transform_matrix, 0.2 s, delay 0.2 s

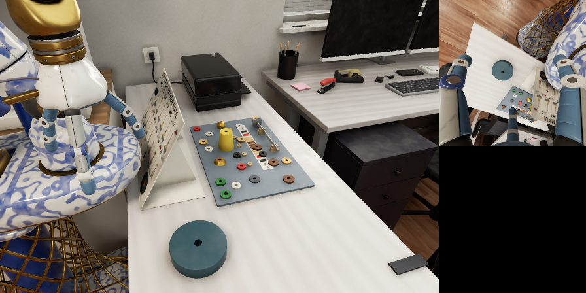R 183 -271 349, 0 0 -100, 0 100 0, 142, tips 0 -82 147, 71 41 147, -71 41 147. Base. Camera 284 -670 607, 21 79 -57, 96 -27 -1
matrix: -1.000 0.000 0.000 0.183 0.000 1.000 0.000 -0.271 0.000 0.000 -1.000 0.349; gripper: 0.142; thumb: 0.000 -0.082 0.147; index: 0.071 0.041 0.147; middle: -0.071 0.041 0.147
base: 0.000 0.000 0.000

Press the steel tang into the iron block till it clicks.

matrix: -0.997 -0.080 -0.005 0.213 -0.080 0.995 -0.057 -0.244 0.010 -0.057 -0.998 0.350; gripper: 0.124; thumb: 0.000 -0.069 0.147; index: 0.060 0.034 0.147; middle: -0.060 0.034 0.147
